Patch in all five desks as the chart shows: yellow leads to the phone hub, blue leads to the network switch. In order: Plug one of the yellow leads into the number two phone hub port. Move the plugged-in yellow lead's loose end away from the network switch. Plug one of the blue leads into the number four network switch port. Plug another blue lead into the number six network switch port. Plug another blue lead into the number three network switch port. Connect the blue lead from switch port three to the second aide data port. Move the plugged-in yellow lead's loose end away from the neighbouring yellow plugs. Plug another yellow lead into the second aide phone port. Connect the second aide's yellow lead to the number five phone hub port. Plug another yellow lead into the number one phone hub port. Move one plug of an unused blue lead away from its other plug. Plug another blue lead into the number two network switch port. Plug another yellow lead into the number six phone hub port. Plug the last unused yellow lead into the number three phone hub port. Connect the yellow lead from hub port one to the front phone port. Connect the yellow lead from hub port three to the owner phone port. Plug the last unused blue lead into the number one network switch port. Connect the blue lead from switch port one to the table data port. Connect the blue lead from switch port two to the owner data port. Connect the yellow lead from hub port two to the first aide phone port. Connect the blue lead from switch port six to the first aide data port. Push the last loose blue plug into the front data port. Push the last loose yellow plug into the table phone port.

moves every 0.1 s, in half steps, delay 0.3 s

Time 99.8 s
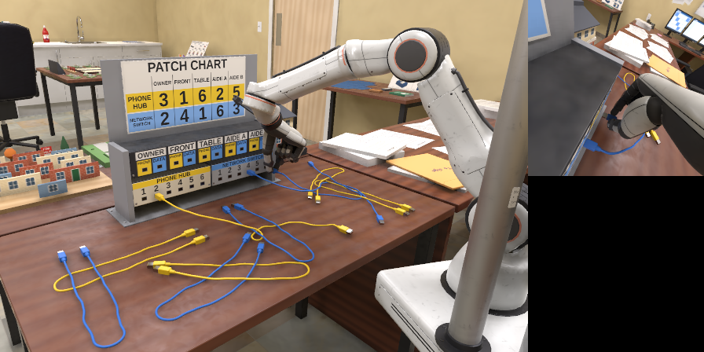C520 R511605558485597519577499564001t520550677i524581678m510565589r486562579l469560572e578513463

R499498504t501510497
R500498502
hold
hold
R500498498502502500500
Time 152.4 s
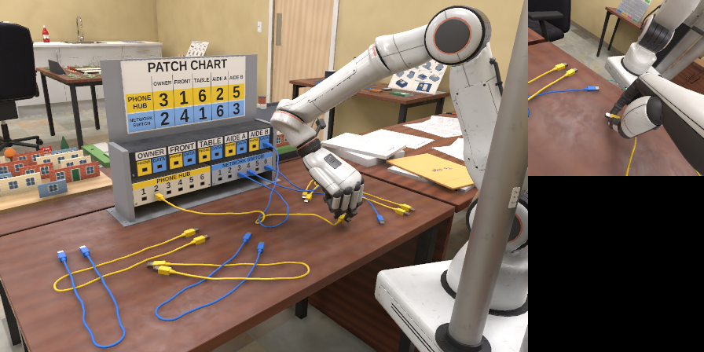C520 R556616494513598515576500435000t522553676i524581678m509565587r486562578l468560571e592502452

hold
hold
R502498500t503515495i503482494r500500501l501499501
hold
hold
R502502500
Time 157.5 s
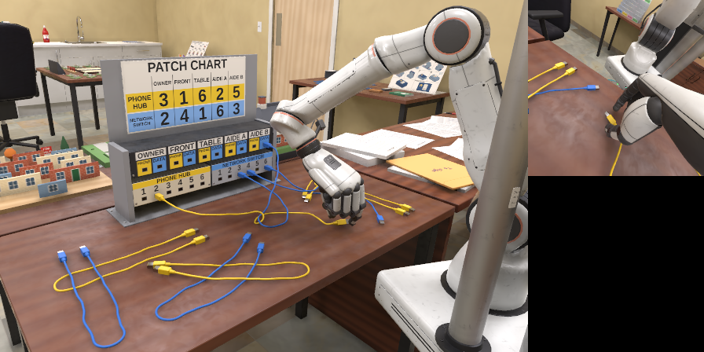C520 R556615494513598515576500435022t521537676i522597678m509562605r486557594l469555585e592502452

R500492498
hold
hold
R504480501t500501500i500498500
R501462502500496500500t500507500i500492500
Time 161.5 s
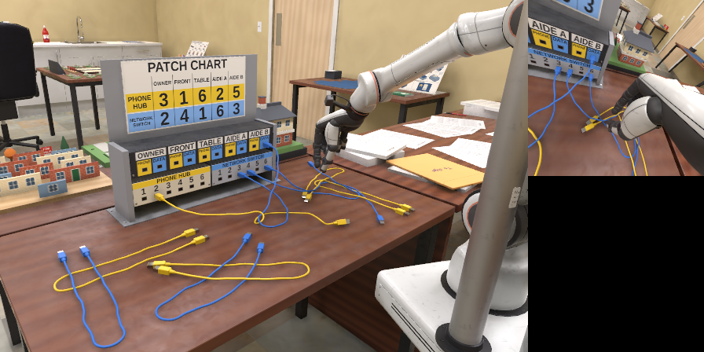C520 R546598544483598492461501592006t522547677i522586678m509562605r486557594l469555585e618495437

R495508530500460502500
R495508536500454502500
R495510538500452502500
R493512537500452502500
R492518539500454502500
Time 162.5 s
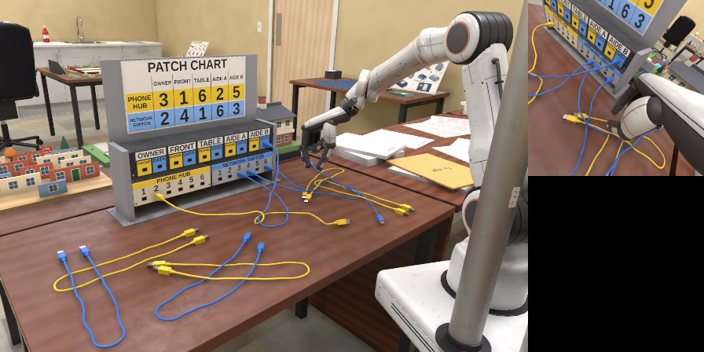C520 R542604562493598482407500538006t522547677i522586678m509562605r486557594l469555585e608507476

R502522499
hold
hold
hold
hold
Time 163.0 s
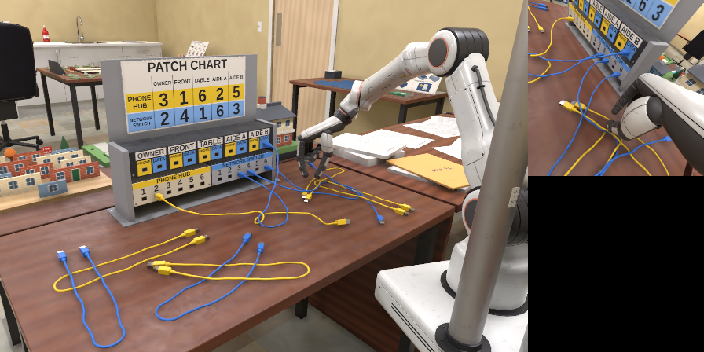C520 R542612564495598481404500527006t522547677i522586678m509562605r486557594l469555585e606511481

hold
R496502499
R494504499500502500500
R492506498
R492504498500502500500
R492504498500504500500
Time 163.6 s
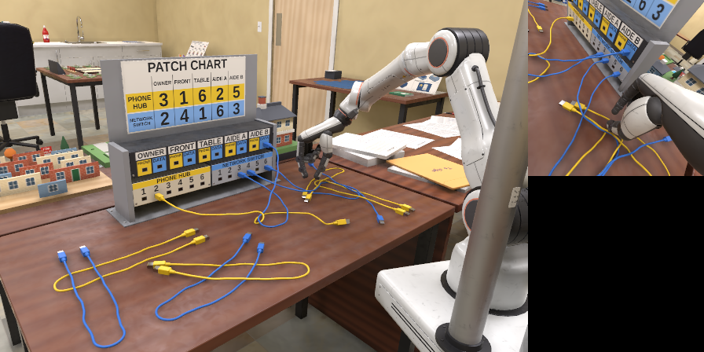C520 R541613564495598481404500528006t522547677i522586678m509562605r486557594l469555585e606511482

R492504498
R492504500502502500500
R492504500502502500500
R492506498500504500500
R496506499
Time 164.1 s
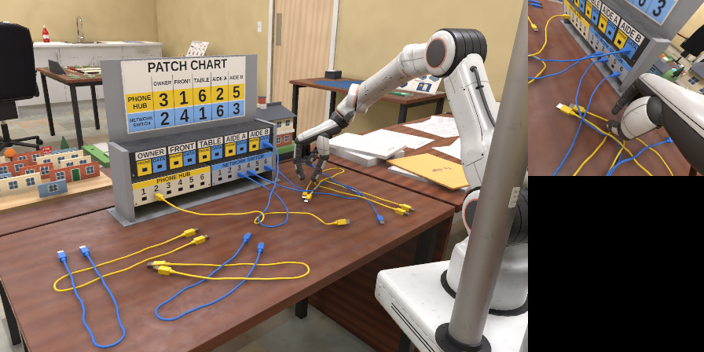C520 R539615564495598481405501530006t522547677i522586678m509562605r486557594l469555585e605512482

R500506498
R502506499
R502508499
R502508499
R502506499
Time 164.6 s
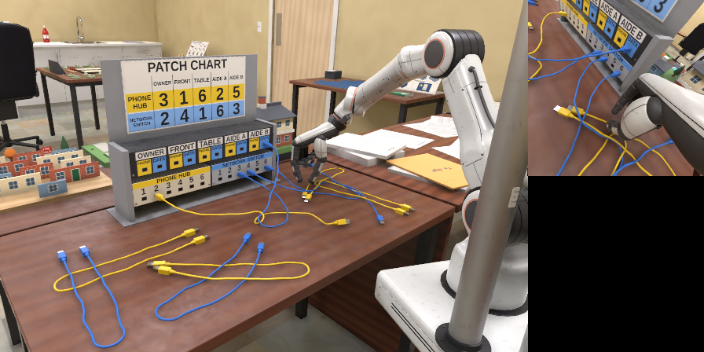C520 R538617564495598481405501531006t522547677i522586678m509562605r486557594l469555585e604512482

R500506498
R500508498
R502498499
R502498499
hold
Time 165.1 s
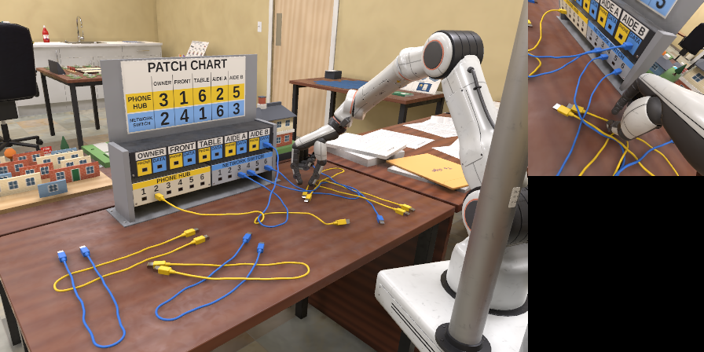C520 R538619564494598481405501531006t522547677i522586678m509562605r486557594l469555585e604513483

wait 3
Rt499501500i500498500
Rt500505500i501494500
hold
Rt500505500i501494500
Rt500504500i501494500
Rt499504500i500494500
Rt500505500i501494500
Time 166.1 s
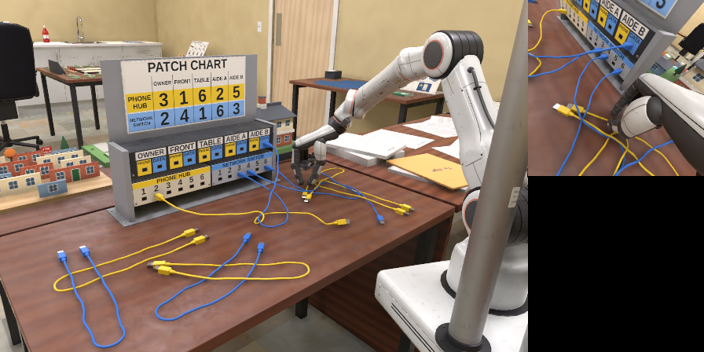C520 R538619564494598481405501531000t522552677i523580679m509562605r486557594l469555585e604513483

Rt500505500i501494499
Rt500505500i501494499
R500502498t500506500
R500506498t499507499
R500508508t500505498i500497499
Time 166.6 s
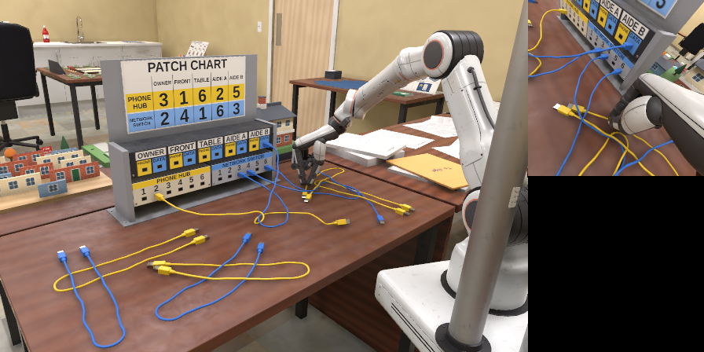C520 R538618564495598481405501531000t522556678i524574679m509562605r486557594l469555585e604513483

R501508521t501517494i503484495m500500497r500500497l501501497
R501508529t502528489i505473489m500499495r500500496l501501496
R500508533t502533486i506466485r500500496
R502508533m500500495r500500496l501501496
R502508533i506468485m500500495r500500496
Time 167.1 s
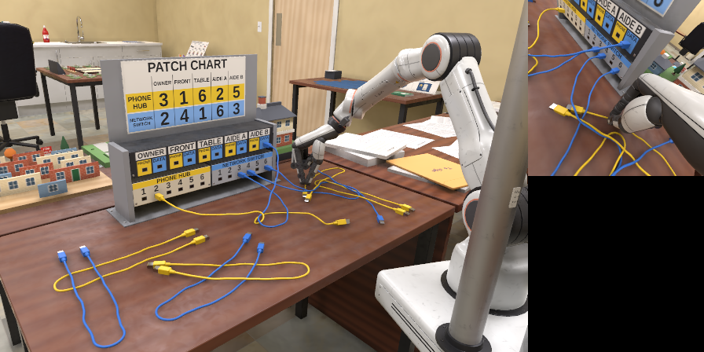C520 R537619568495598481405501531000t523558677i524573679m509562603r486557592l470556582e604515486

R502508532t502533486r500500496l501501497
R502508532m500500496r500501496l500501497
R502508533m500500496r500501496l500501497
R500508533m500500496r500501496l500501497
R502508533m500501496r500501496l500501497
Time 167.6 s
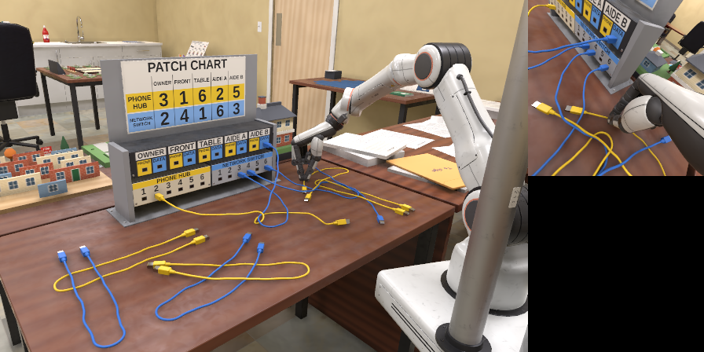C520 R537619577495598481405501532000t523558677i524573678m509561595r486557585l470558577e603520492

R502508532m500501497l500501497
R502508532m500502498r499502498
R502508532m500502498
R502508533r499502499
R502508533r500502499
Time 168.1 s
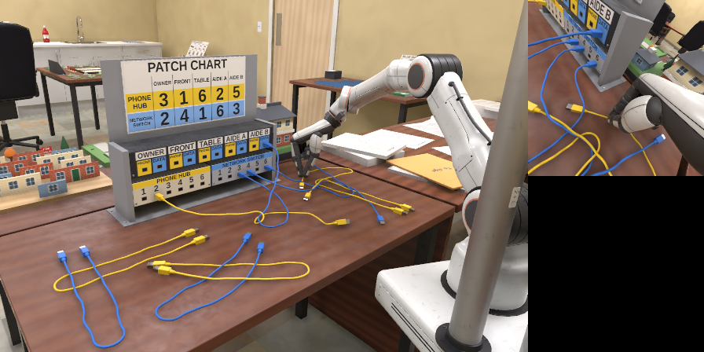C520 R537619586495598480405501532000t523558677i524573678m509563590r486559580l469559573e602527498

R502508532
R502508532501500502500
R502508523
hold
hold
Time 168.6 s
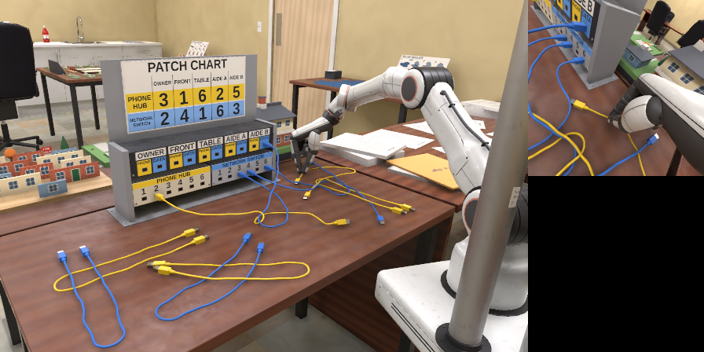C520 R537618595494598480405500532000t523559677i524573678m509564589r486561580l469559572e601536504

hold
R502504500t502532487i506469486
R502502500t500518492i503483492m500499504r500499502l501499502
Rt498493498i499507499m500499508r500497509l501498507
R502502499t498479500i498521501m500498514r500498509l502496509
R502500484t498475501i497525501m500499511r500498506l501498509
R502500474t499478501i498521500m500499507r500500503l500499506
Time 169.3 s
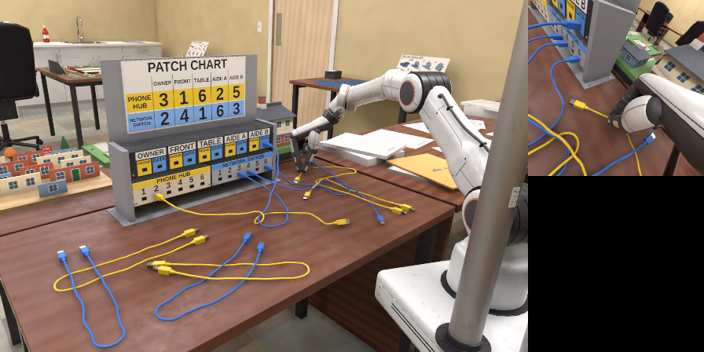C520 R537619595494598481405500532000t523558676i524574678m509563593r486559582l469558575e601537505

R501502478t500486500i499514499m500500503r500500503l500500503
R500500490r500500503
R501492496i499500500r500500503
R500482498i500496500r500499502
R500474498t500503500r500499502
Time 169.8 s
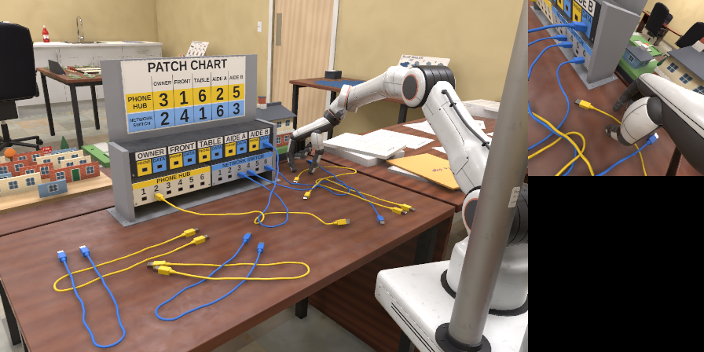C520 R537619592494598481405500532028t521532676i521601677m509562605r486558591l470556584e602532502

R500474498t500505500i500497500
R500474500t500506500
R500476500
R502486499
hold
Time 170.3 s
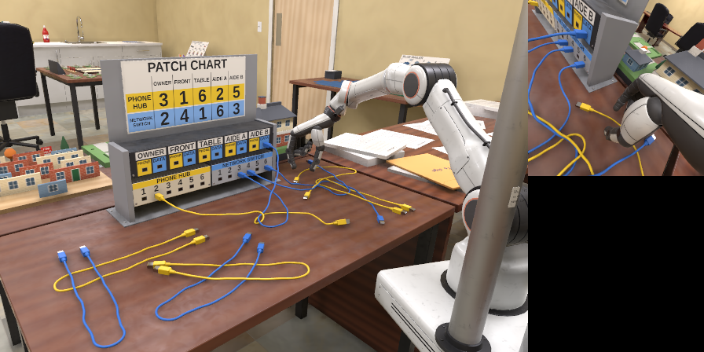C520 R537613592494598481405500532024t521534676i521597678m509562605r486557594l470556584e602531501

hold
R500498498
hold
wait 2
R500496498
hold
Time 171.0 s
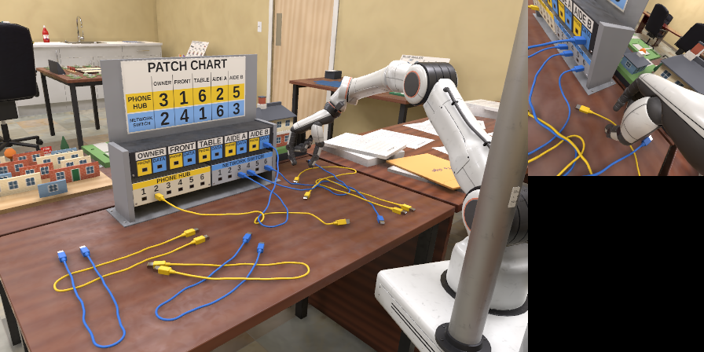C520 R537612592494598481405500532022t521536676i521597678m509562605r486557594l470556584e602531501

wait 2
R498500491
R494500482
R490498473
R488498466500498500500
R483500459500494500500
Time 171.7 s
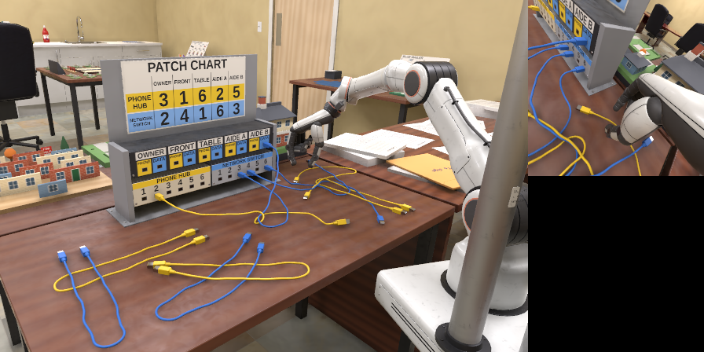C520 R536612589494598481405500532022t521536676i521597678m509562605r486557594l470556584e602529500

R481500454500490500500
R482498456
R486498466
R491498477
R496500484
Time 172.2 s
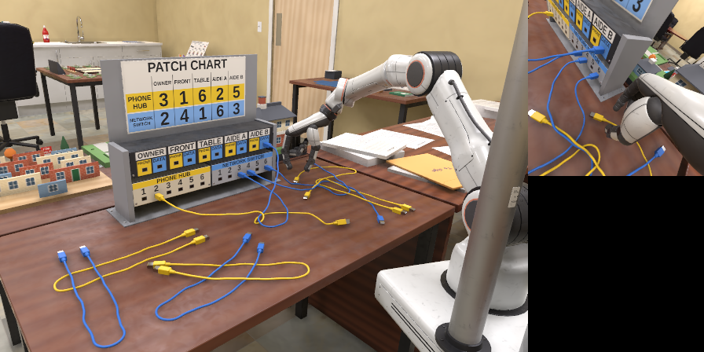C520 R531612578495598481404500527022t521536676i521597678m509562605r486557594l470556584e600523493

R498498491
hold
hold
hold
R502500499500498500500t500503500i500496500
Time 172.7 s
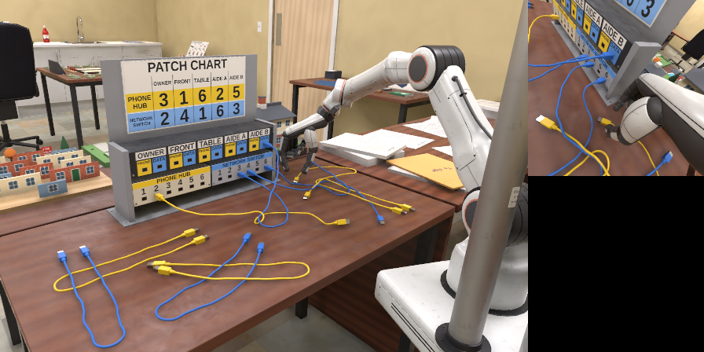C520 R530612576495598481404500527022t521536676i521597678m509562605r486557594l470556584e600521491

R501504496
R499508496500498500500t500504500
R498508493500496500500t500501500i499500500r500500499
R498508493500496500500t500499500i500501500r499500500
R499508496t500500499i500499500
R500508498t500501500i500499500m500500499r500500499l500500499
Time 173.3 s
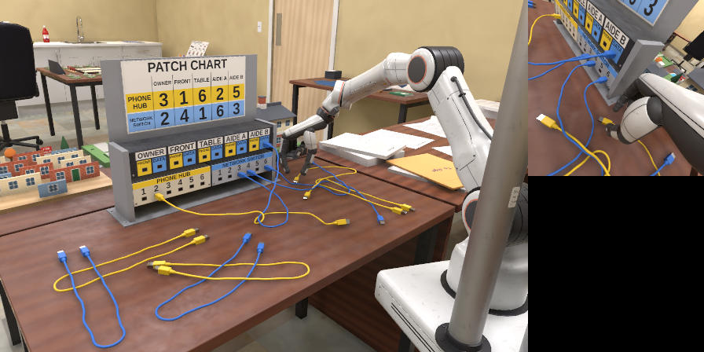C520 R529614575495598481403500525017t521539676i522594678m509562605r486557594l470556584e599522492

R502508499t500501500
R502506499m500500498r500501498
R502506499t500499500m499500501r500500501l500500501
R500508498t500500501r500500501
R500508498t500500501m500500501r500500501l501500500
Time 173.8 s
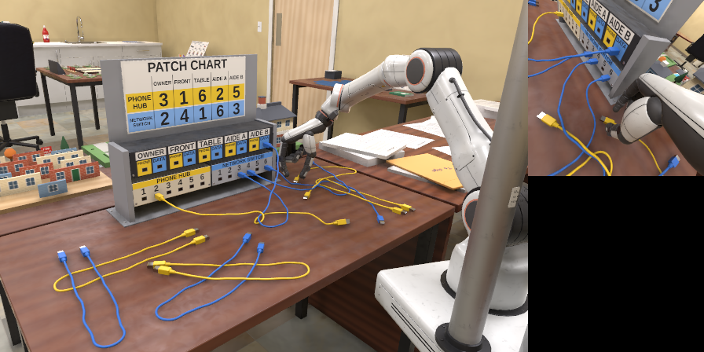C520 R529616575496598481403500524017t521540676i522594678m509562604r486557592l470556583e599522492

R502508499t500501500m500500499r500500499l501500499
R502508499i500499500m500500501r500500501l501500500
R502508499r500500501l500500501
R500498498
hold
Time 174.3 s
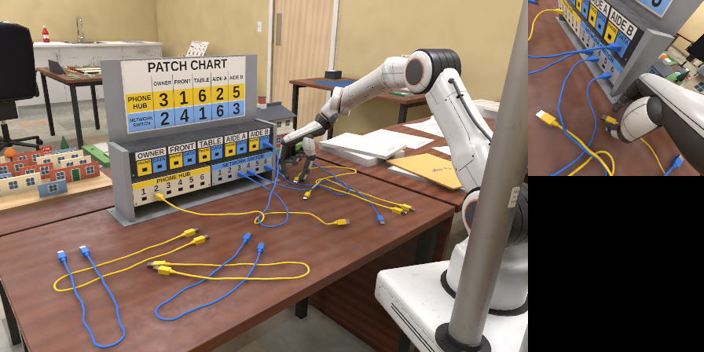C520 R529619574496598481403501524017t522540676i522594678m509562605r486557594l470556584e599523493

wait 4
R506498501t500504500i500496500
R510500502
R510502500t500504500i501496500m499500500
R504504499500498500500t499503500i500495500m500500501
Rt499503500
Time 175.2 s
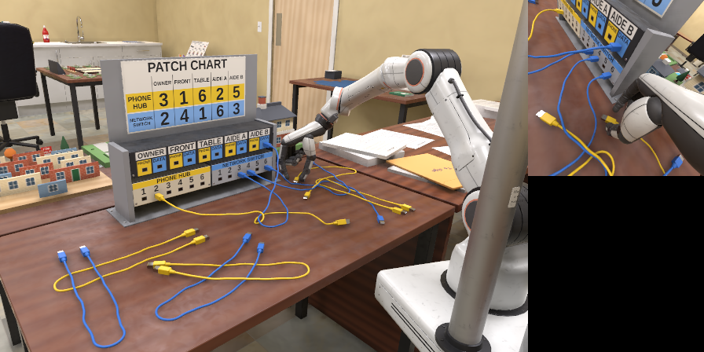C520 R530619575496598481403500524012t522543676i522591678m509562605r486557594l470556585e599523493

R500504498500500500500t499503500i500495500
R502506499500504500500t499504500i500495500
R502508499500506500500t499504500i500495500m500500499
R500510498t499505500i500494500
R501512496t499505500i501494500
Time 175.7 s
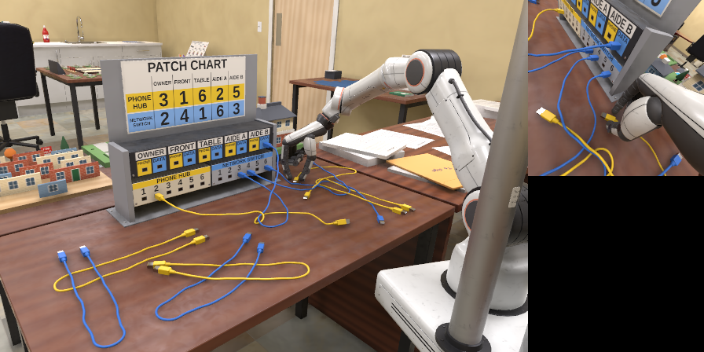C520 R530619575495598481403500524007t522545677i522586678m509562606r486557594l470556585e599523493

Rt499506500i501494500
R499514496t499504499i501497499
Rt499509497i501492497m500500498r500500498l500500498
Rt500514495i502488495m500499495r500500496l501500496
Rt500516495i502486495r500500496l501501496
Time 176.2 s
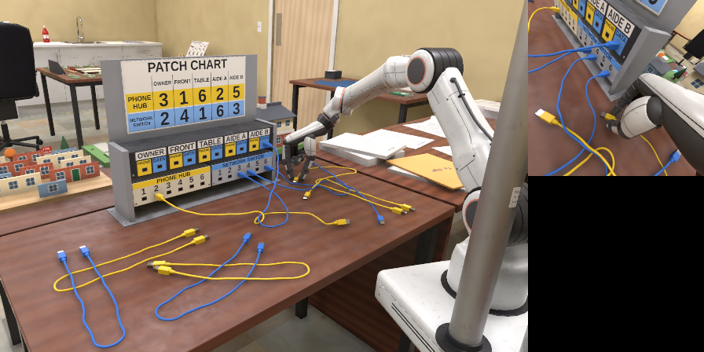C520 R530618575495598481404501526002t523548678i523580679m509562605r486557594l470556585e600522493

Rm500500495r500500496l501501496
Rm500500495r500500496l501501496
Rr500500496
Rm500500496r500501496l500501497
Rm500500496r500501496l500501497
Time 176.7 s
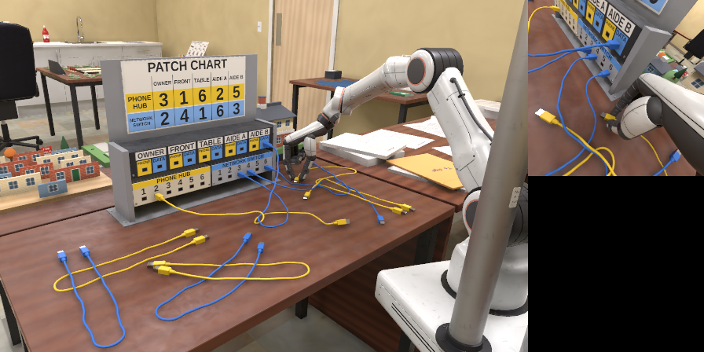C520 R531619575496598481404501526001t522548677i523578678m509561599r486557589l470557580e599522493

hold
R499510498t501521494i503484494m500501496r499501497l500501497
R499502498t502532488i505473488r499502498
R499490498t504541483i507464483m500501498r499502498
R499476498i507463482m500501498r500502498l500501499
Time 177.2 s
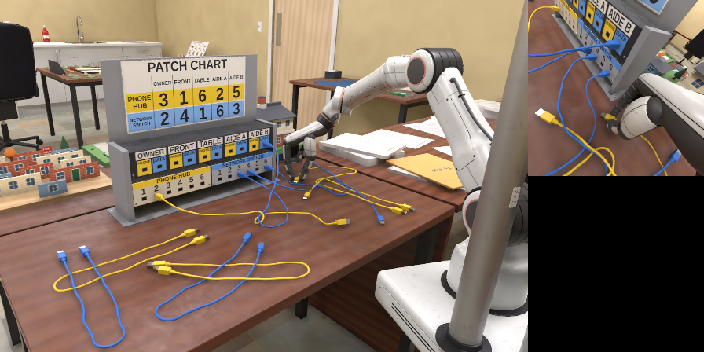C520 R531619575496598481404501526001t522548677i523578678m509562594r486558583l470558575e599522493

R500466498t504533487i505469486m500501497r500502498l500501499
R502476499t503525491i504475490m500501497r500501497l500501498
R500490498t502518494i503482493m500501497r499501497l500501498
R500498498m500501499r499501498l500500499
Rt503518494r500501500
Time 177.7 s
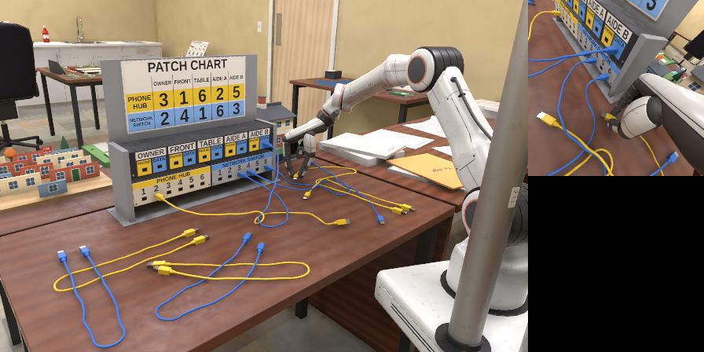C520 R530614575495598481403500526000t522550676i523579678m509564589r486561580l469560572e600521491

R502496499
R503482495
R505466487500502500500
R512458470500514500500
R515454454500526500500t503521493i504480492m500499501l501500501
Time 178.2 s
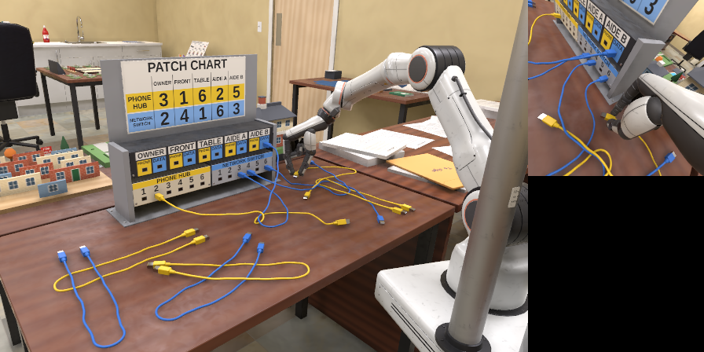C520 R530613575495598481403500526001t522549676i523579678m509565588r486561579l468560571e600520491

R520454445502536500500
R522456446502544500500t503524492i504476491
R521460448500546500500t503528490i504472488
R519462449500546498500t504532488i505469486
R516464452500546498500t504535486i506465484
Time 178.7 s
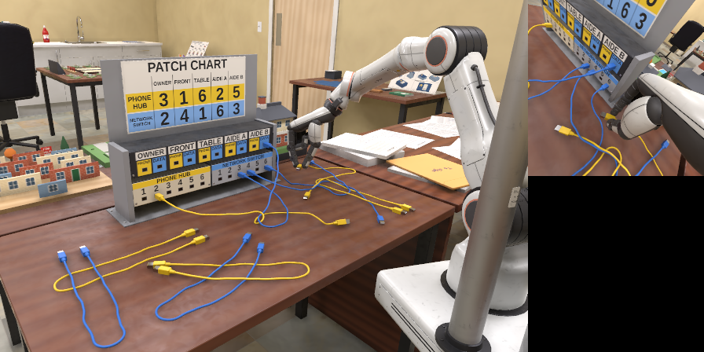C520 R534601563489598483414499551001t522550676i524579678m509564589r486561579l469560572e606505471

R515464454500546498500t505539484i506462481
R513470458500542498500
R511472464500538498500
R511474466498536500500
R508476467498534500500
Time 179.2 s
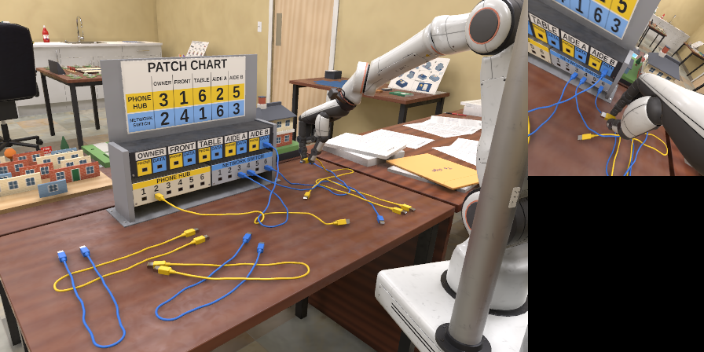C520 R538593552484598489441500581000t522550676i523579678m509564589r486561579l469560572e614496446

R508476467499534498500
R508476467499536498500
R508476467500536498500
R508474467501538496500
R507472463499542496500
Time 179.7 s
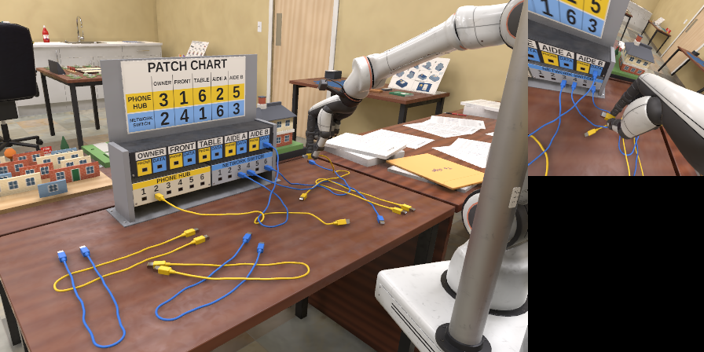C520 R540587543480598494473500596000t522550676i523579678m509564589r486561579l469560572e621495432

R501470461499546498500
R493468461499546498500
R481470469499546498500
R467474475499546498500
R452484486497546495500
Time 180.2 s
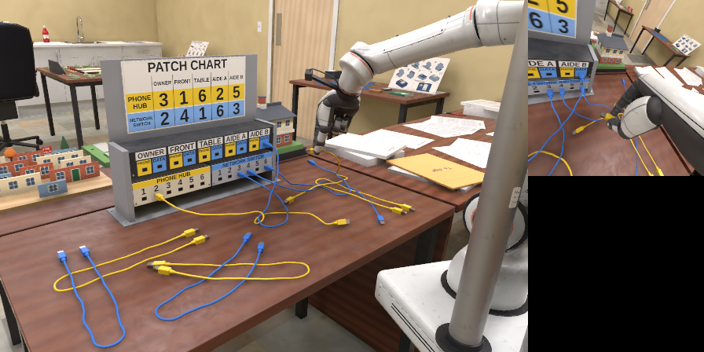C520 R541579532479598504518500598000t522550676i523579678m509564589r486561579l469560572e626495427

R443492498497546495500
R436500509499546498500
R430502516498546500500
R430508518498542500500
R437518520499532498500
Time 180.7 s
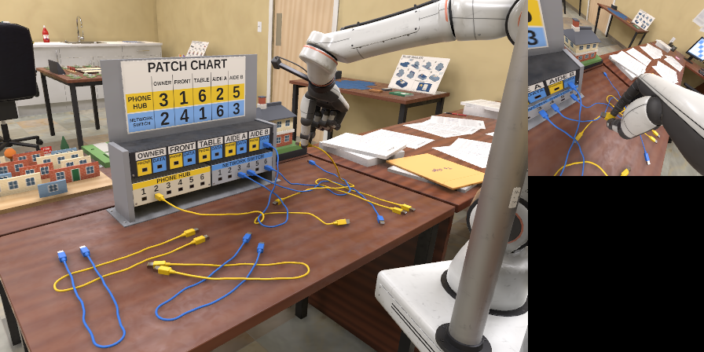C520 R529575530484598513559499581000t522550676i523579678m509564589r486561579l469560572e610495439

R453522521500518500500
R472522520500506500500
R488514514
R497506505500500502500t506535485i507465483
Rt505529489i505471487m500501499r499501499l500500499
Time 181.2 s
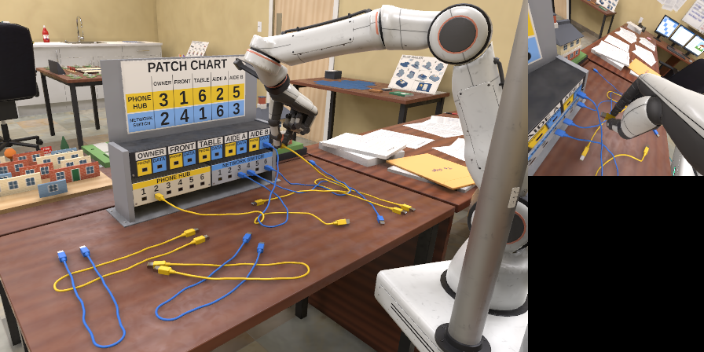C520 R515579534488598516577499564000t522550676i523579678m509564589r486561579l469560572e589503450

Rt504521493i504478491m500501498r499501498
Rt503517495i502482493
Ri500481492m500499500r500500499l501500500
Rt504518494i502481493m500500501r500500501l501500501
hold
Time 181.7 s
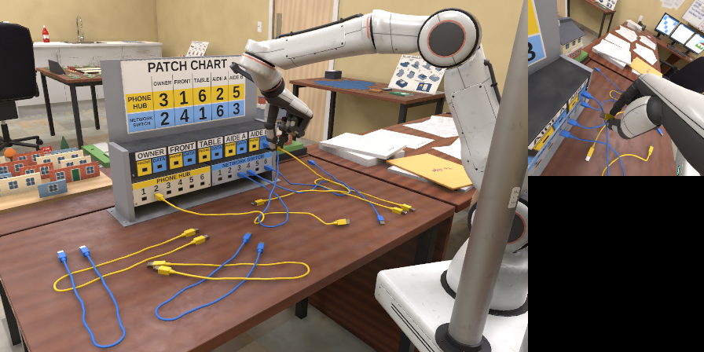C520 R514580536488598515577500564001t523550677i524579679m509565587r485562578l468560571e588503451

hold
hold
R491506512502502500500t502517495i503483494m500500501
R479514528501504502500t501515495i502485494
R470520536503508505500t501514496i502486495
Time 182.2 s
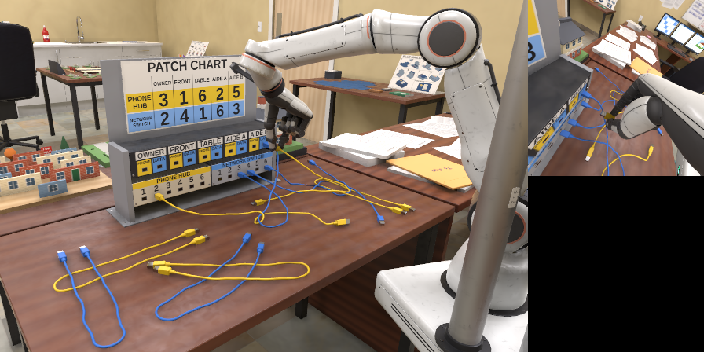C520 R514580536488598515577500564001t524550677i523579678m509565588r485562579l468560572e588503451

R468520539505508505500i502485495
R470514536503506505500t502516495i503483494
R478506532503504503500t501518494i503481493
R485500521t502520493i504480492
R491498512t501518494i503482493
